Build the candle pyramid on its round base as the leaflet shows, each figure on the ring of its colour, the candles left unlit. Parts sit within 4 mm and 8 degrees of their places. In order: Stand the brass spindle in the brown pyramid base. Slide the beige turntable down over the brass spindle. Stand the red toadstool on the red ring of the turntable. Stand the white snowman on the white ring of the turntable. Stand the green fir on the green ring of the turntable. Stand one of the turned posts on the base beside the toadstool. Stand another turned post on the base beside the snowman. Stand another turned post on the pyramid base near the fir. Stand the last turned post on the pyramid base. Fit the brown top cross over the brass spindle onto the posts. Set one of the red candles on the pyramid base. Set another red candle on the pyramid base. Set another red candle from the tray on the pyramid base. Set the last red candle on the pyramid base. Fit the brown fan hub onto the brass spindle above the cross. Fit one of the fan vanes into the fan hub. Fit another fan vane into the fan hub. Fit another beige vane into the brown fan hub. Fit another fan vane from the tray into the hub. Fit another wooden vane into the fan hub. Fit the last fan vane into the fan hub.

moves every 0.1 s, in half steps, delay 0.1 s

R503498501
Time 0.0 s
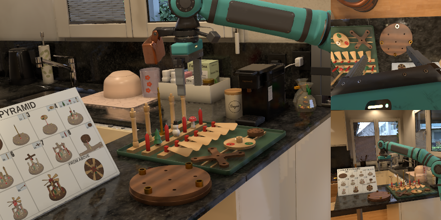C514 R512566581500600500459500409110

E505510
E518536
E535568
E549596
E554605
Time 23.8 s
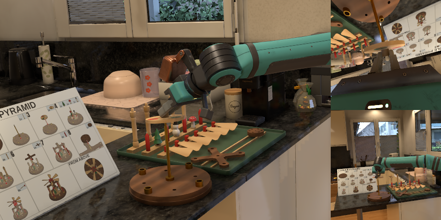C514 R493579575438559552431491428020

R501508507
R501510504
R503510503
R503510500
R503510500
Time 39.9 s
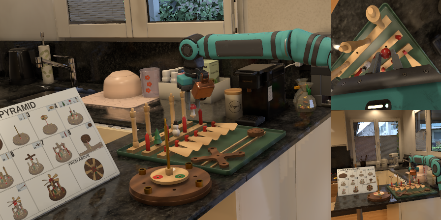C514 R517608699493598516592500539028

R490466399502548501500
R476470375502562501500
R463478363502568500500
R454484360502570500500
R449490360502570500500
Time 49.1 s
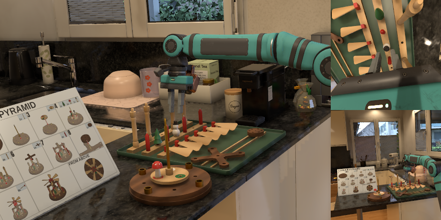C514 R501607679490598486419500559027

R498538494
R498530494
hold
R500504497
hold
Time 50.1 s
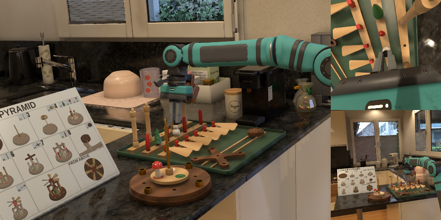C514 R500615678490598486419500559011

hold
R503472498
R502448496
R502432496
R502440496
R502462499
R502482499
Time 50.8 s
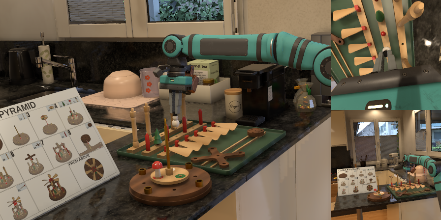C514 R500606677490598486419500559011

hold
hold
R506490484
R510482463502500499500
R515480425
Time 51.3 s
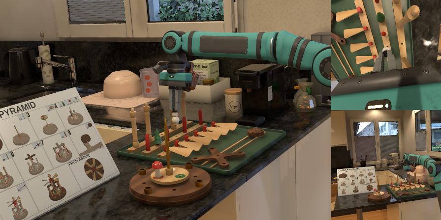C514 R500604677490598486419500559011

R516484392
R512488366
R506490355502498499500
R498494351
R493494350499498498500
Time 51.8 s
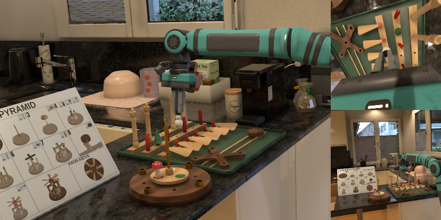C514 R503601653491599487419500558011

R489496350
R485496351
R481498352
R478498351496500501500
R478500351
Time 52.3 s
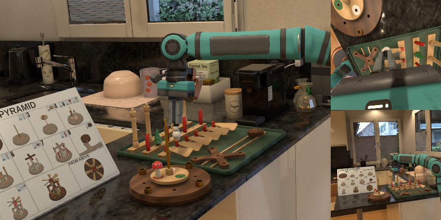C514 R500600619492599487418501558011

R478504354
R481508366
R485512386498502501500
R491514418
R494514450
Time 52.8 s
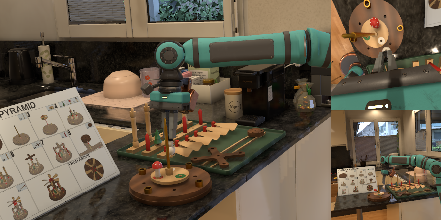C514 R495602588492599486419501558011

R499510478497500500500
hold
hold
hold
hold
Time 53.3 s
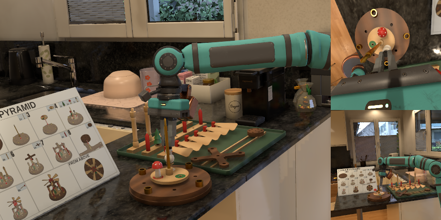C514 R494604581492599485419502559011

hold
hold
R504496505
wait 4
R503498500
R503500500
R503502500
R503506500
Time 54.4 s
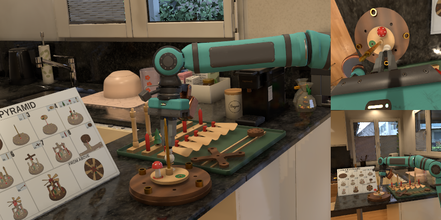C514 R494604582492599485419502559011

R503510500
R503512500
R503510500
R503510500
R503510500
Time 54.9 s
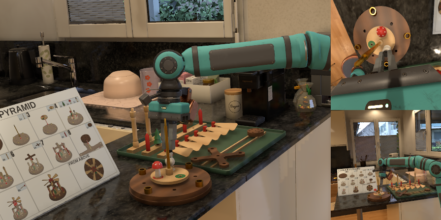C514 R494607581492599485419502559011

R503508500
hold
hold
hold
R502498503498500501511
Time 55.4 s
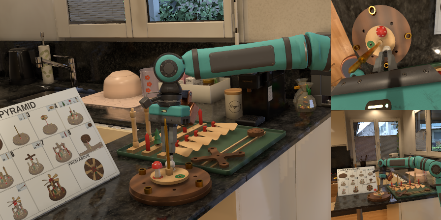C514 R494609581492599485419502559011

hold
hold
hold
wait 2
R505470504
R510444510502498499500
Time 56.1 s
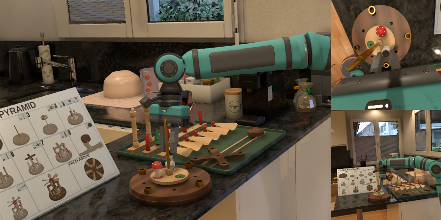C514 R494609582491598484419502559022

R513436525509484496500
R513452545519468492500
R511480573530450487500
R510498599539438484524
R508512621547430486500
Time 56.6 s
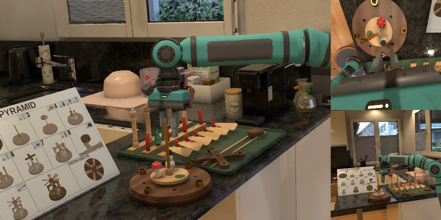C514 R496599589498600493410501544022

R502522633550428490500
R497532641551428498500
R496538644551428502500
R491540642550428509500
R488538637549426515500
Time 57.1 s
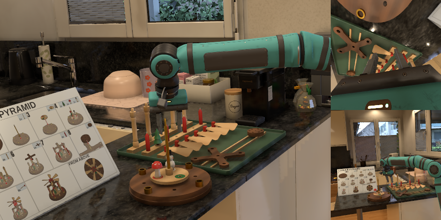C514 R496605618497595530401501490046

R487534626549426521500
R484530613546428526500
R482522591541430531500
R480514573535432531500
R483508547526446526500
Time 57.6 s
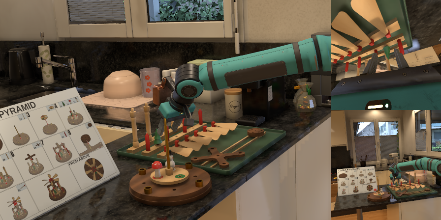C514 R492614646460577550422500438046

R487506530517464520500
R492502512508482512500
hold
hold
R502498499501500502500
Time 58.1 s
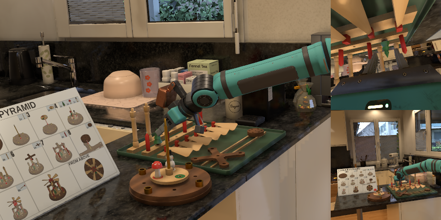C514 R488615653438565545441500419046

hold
hold
R496504505
R490510510
R481520514
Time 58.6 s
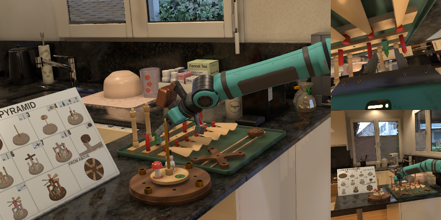C514 R488615653438564545441500419046

R477524516
R479522515
R482518513
R490508507500498500500
hold
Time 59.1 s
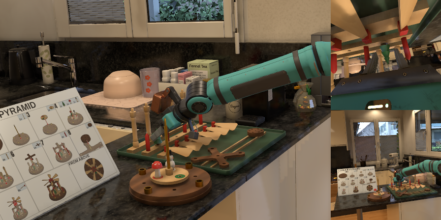C514 R483621656438564545441500419046

hold
hold
R503498500500502500474
hold
R502498499500500500500
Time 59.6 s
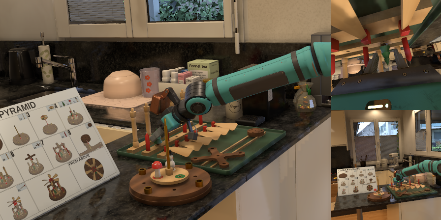C514 R483621657438564545442500419031

R502498499
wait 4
R502498499
hold
hold
R502472499
R503448498
R503432498
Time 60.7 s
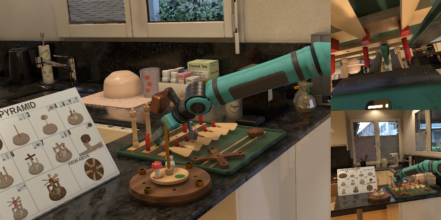C514 R483621657438564545442500419025

R504440499
R503460500
hold
hold
hold
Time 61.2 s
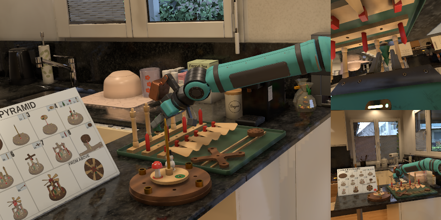C514 R483610657438564544442500419025

R507490485
R514484468500498500500
R530480435499494498500
R543482406499492498500
R553486383499490498500
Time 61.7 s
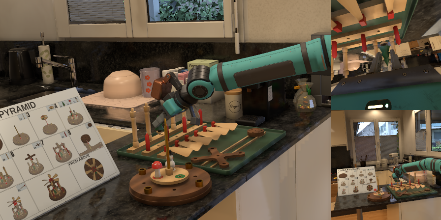C514 R486608649437565543444500417025

R557488370499488498500
R558492366499486498500
R557494365499486498500
R554496363499486498500
R547498360499486498500
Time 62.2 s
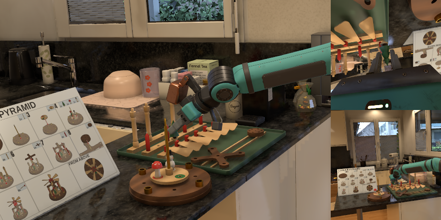C514 R499606620434565537451501413025

R541500357500486500500
R534500356500486500500
R518504355500486500500
R502506358500486500500
R481512373500488500500
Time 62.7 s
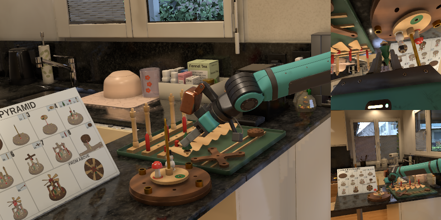C514 R506606587430565531461502408025

R467516395499490503500
R468518429
R475518458
R489508483
R496502495
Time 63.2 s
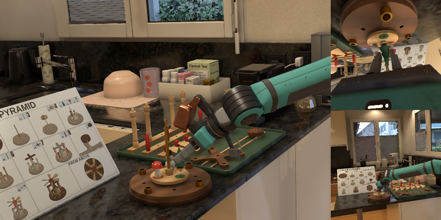C514 R500610569428564527465501406025

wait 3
R503498501
R503502501
R503506501
R503510501
R503510501
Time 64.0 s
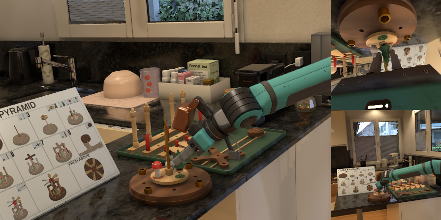C514 R499611568428564527466501406025

R503510501
R503510501
R503512501
R503510501
hold
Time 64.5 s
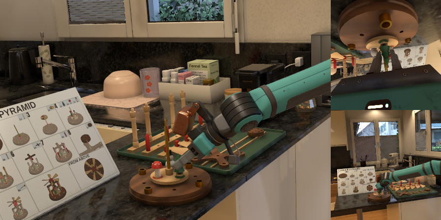C514 R499614568428564527466501406025

hold
hold
R502496499500500500515
hold
hold
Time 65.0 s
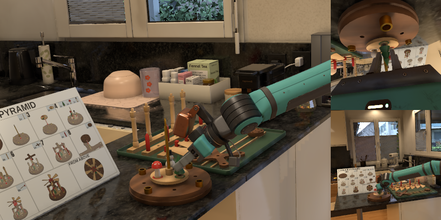C514 R499615568428564527466501406029

R504498501
hold
hold
hold
R521480494
R540462487
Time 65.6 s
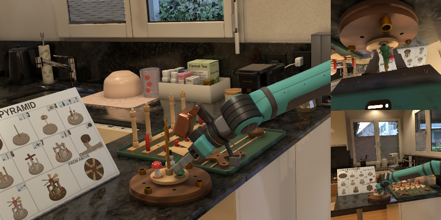C514 R500615568428564527466501406040

R555438486499498498500
R554430495498498494500
R531430527496498489500
R507438561494500483500
R476450595492502477500
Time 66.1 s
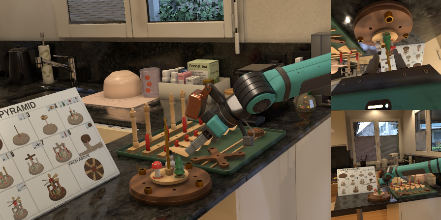C514 R509603567430567526466501406040

R458460616491506474500
R448468629491510474500
R444474633489512474500
R444478633489514476500
R442480634490516476500
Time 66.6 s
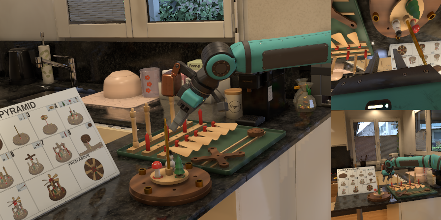C514 R500594593446581523462501407040

R442482634491516478500
R442484632490516478500
R440486632489516478500
R437488630489516479500
R433490628488516479500
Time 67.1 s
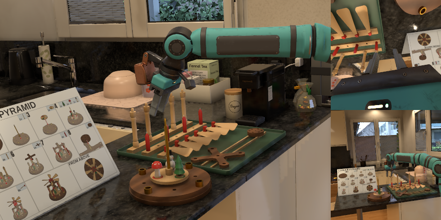C514 R484591626466592519451500413040

R435492623489514481500
R438494613490512483500
R445498595490510485500
R458504567493506490500
R472508541497504495500
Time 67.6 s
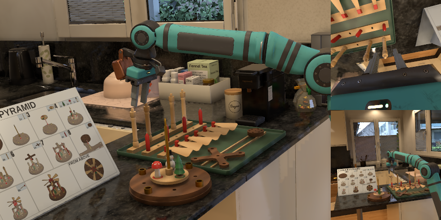C514 R470590652481597513442500418040

R488504518
R496500505500500500500
hold
hold
hold
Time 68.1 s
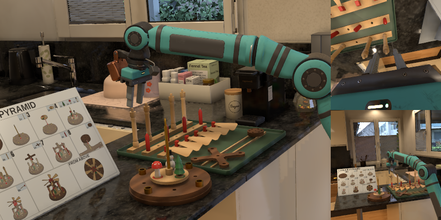C514 R467591656483598512442500419040

R501508502
R498520504
R493532507
R490538507
R492536506
R493528505
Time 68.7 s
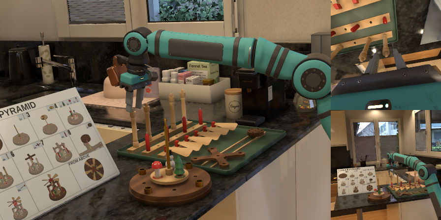C514 R465597657483598512442500419040

R498514504
R501504502
hold
hold
R502496499500500500460
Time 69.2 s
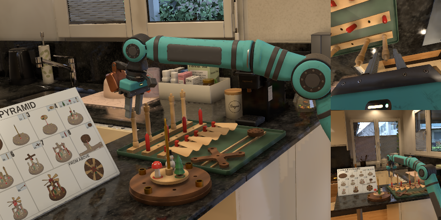C514 R464601657483598512442500419040

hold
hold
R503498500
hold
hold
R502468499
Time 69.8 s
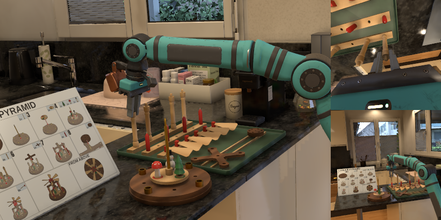C514 R464601657483598512442500419019

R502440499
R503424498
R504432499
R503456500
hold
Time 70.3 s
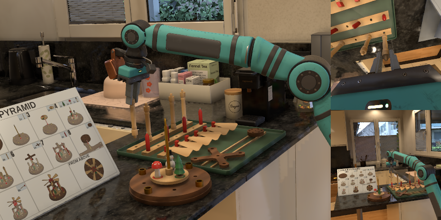C514 R465588657483598512442500419021

hold
R502496499
hold
R503496498
R503492488
R504488470501498502500
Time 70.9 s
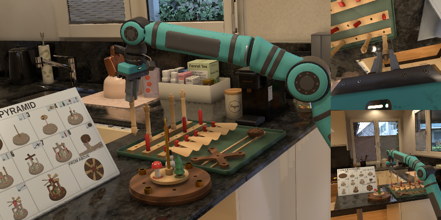C514 R464587657483598512442500419019

R504486436501496502500
R506488405502492503500
R510490378502490503500
R513490366502488503500
R512492361501486502500
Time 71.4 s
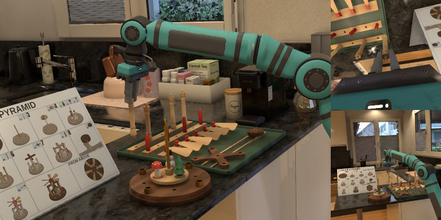C514 R465585642481597513445500416019

R513492359501486502500
R515494361500486500500
R520492360498486501500
R521496362497486499500
R524500362497488499500
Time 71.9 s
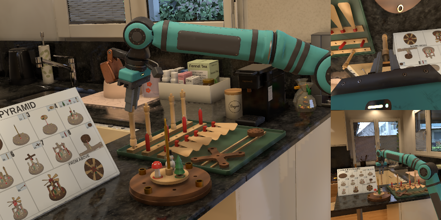C514 R468584610479597512455501411019

R526508365496488497500
R528514368497490497500
R528522385498492496500
R525530405498494496500
R518532439
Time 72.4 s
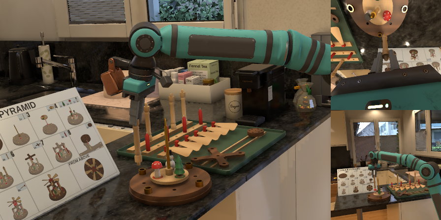C514 R473587579480597509462501407019

R513526467497498499500
R508514488
hold
hold
hold
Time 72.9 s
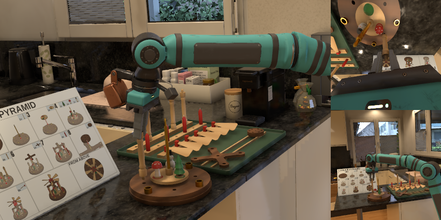C514 R476592570481598508464501407019

hold
hold
hold
R503496503
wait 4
R503498501
R503500501
R503504501
R503508501
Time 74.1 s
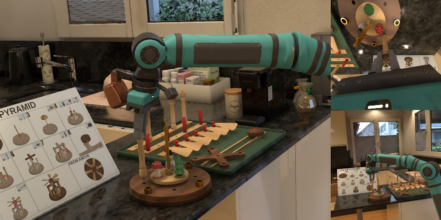C514 R476593570481598508464501407019

R504510500
R504510500
R503510501
R503510501
R503512501
